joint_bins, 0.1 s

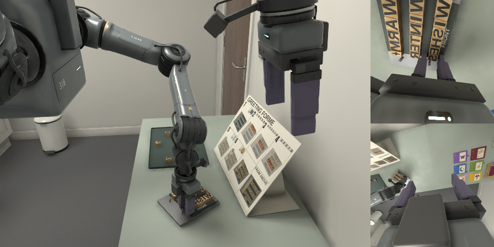R joints -26 141 33 97 -70 37 134, 512 -358 532, 15 -1 -99, -1 -100 1, 94. L joints 72 1 -117 81 -60 -14 23, 378 -21 36, 0 0 -100, 54 -84 0, 28. Torso joints 699. Base. Camera 348 -714 697, 4 89 -45, 100 -6 -2

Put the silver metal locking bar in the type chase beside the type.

128 128 128 128 128 128 128 255 130 129 129 131 126 128 129 98 128 128 128 128
